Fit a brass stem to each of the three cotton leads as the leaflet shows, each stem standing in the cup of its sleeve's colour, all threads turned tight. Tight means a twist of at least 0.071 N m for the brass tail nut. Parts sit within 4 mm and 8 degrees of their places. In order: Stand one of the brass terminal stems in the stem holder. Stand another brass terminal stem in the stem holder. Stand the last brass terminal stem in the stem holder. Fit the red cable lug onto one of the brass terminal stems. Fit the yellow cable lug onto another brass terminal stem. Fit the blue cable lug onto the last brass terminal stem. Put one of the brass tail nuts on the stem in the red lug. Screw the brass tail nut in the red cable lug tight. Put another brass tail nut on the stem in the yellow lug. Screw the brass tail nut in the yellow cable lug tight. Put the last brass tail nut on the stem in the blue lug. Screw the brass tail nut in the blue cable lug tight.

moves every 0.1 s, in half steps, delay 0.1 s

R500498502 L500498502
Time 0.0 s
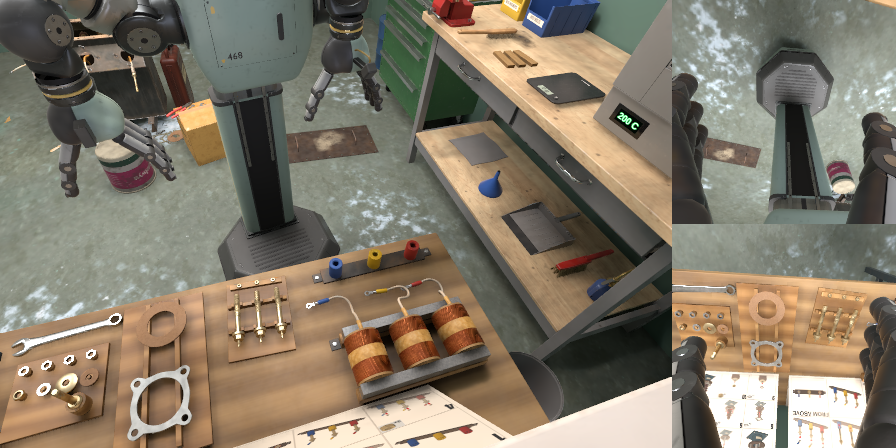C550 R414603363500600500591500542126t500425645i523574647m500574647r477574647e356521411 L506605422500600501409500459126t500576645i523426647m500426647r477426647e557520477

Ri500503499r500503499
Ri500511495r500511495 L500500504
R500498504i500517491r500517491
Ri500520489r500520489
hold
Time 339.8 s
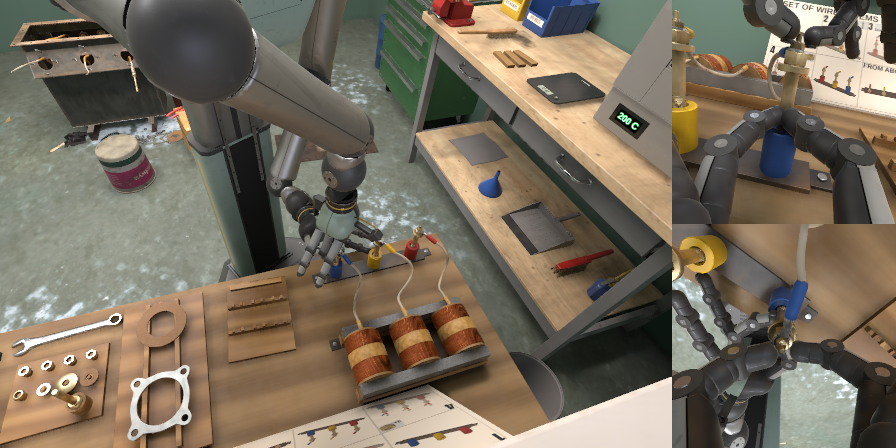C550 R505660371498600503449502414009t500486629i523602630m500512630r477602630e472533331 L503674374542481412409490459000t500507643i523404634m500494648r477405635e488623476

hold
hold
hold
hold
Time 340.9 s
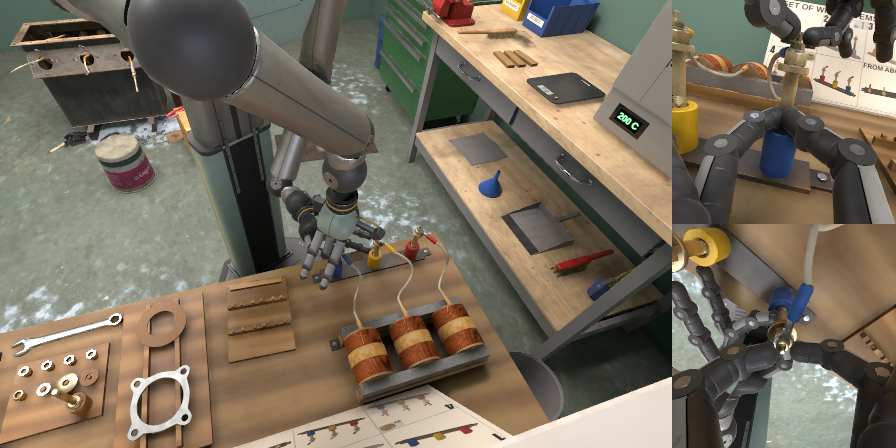C550 R505660371498600504452502412009t500486629i523603629m500512630r477602629e471533331 L503674374542481412409490459000t500507643i523404634m500494648r477405635e488623476

Re494510495
Rt500502500m500495500
Rt500502498i500499501m500495497r500498501
R500504498500506500500i500498502r500496503
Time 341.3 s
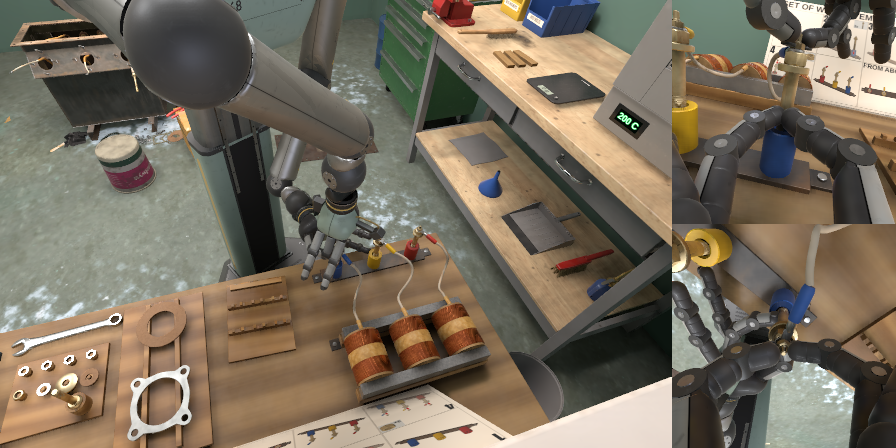C550 R505660371499600504453503412005t500488630i523603629m500510631r477602629e470535330 L503674374542481412409490459000t500507643i523404634m500494648r477405635e488623476

R498504500500530502500i500497502r500496504e481534486
R498502500500558502500t500503498i500497502r500498502e468554477
R498502500500580502500m500495497r500497503
R498502500498594502500t500503498i500496503m500494497r500498501
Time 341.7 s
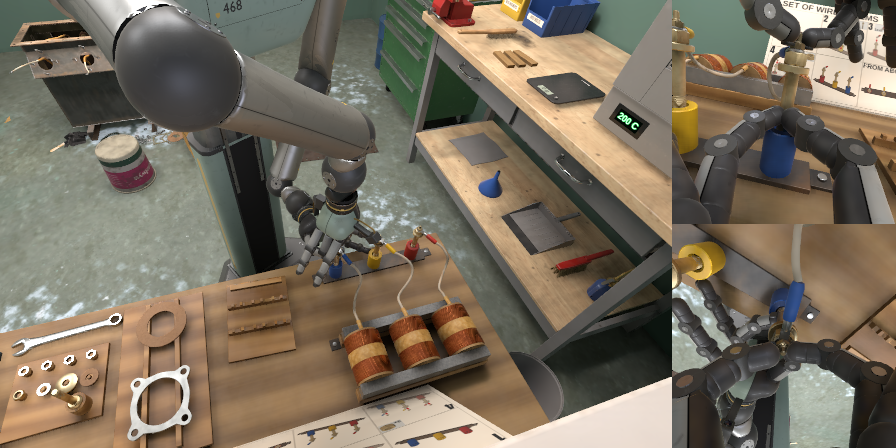C550 R505660371498600504434502425004t500488628i523599632m500510630r477600632e467540327 L503674374542481411409490459000t500506643i523404634m500494648r477405635e488623476

R500502500498602504500t500504498m500493497
R500502500498602504500i500496503m500493496r500502498
R500502500498602502500t500505497i500496503m500492496r500503498
R498502500498602502500
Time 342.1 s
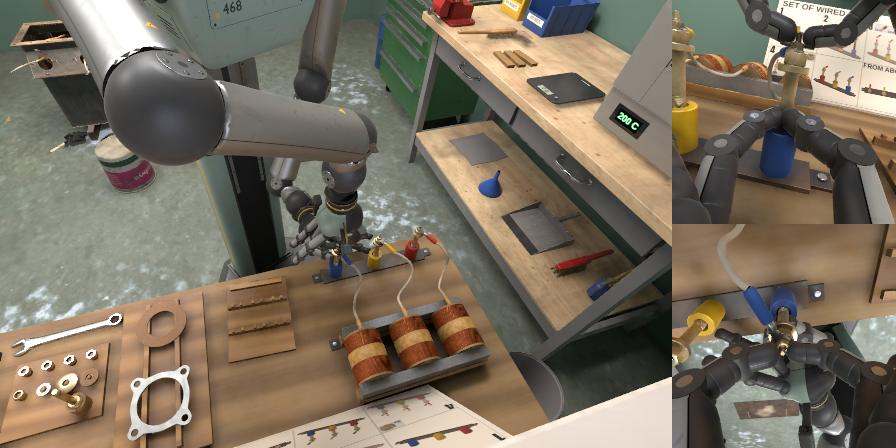C550 R505660371498600504401499489004t500488629i523596634m500510630r477594637e463548325 L503674374542481412409490459000t500506643i523404634m500494648r477405635e488623476

R498502502498600504500t500506497i500496503m500490495r500503498e490524499
R500502502498600504500e496520502
R500502500498602504500t500508496i500497502m500489494r500499500e496514500
R500502500498604502500
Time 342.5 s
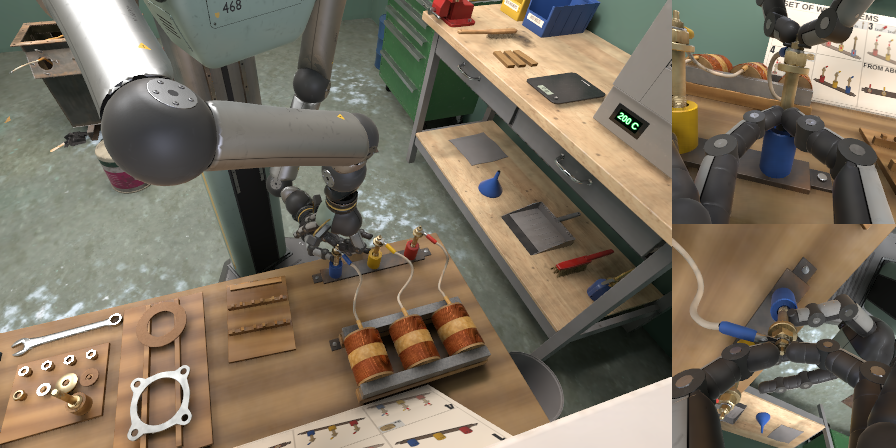C550 R505660371498600504421496561004t500487629i523592637m500509630r477596635e460553324 L503674374542481411409490459000t500506643i523404634m500494648r477405635e488623475

R500504502498602502500t500509495i500497502m500488493r500499501
R500504502498600504500m500487492r500495503
R500504500498602504500e492524503
R500504500498594502500t500510494i500497501m500486491r500497502e496508500
